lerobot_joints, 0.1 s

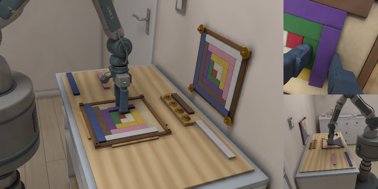R joints 4 39 120 -18 22 14, 493 -58 834, 0 -12 -99, 0 99 -12, 36. Torso joints 200. Base. Camera 171 -997 1446, 35 80 -49, 93 -37 6
{"j1.pos": 3.6, "j2.pos": 39.0, "j3.pos": 119.5, "j4.pos": -18.4, "j5.pos": 21.7, "j6.pos": 13.5, "grip.pos": 40, "t1.pos": 200.3, "forward.pos": 0.0, "left.pos": 0.0, "turn_left.pos": 0.0}

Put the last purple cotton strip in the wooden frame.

{"j1.pos": 3.5, "j2.pos": 39.1, "j3.pos": 119.5, "j4.pos": -18.6, "j5.pos": 21.8, "j6.pos": 13.9, "grip.pos": 46, "t1.pos": 200.3, "forward.pos": 0.1, "left.pos": -0.1, "turn_left.pos": 0.0}
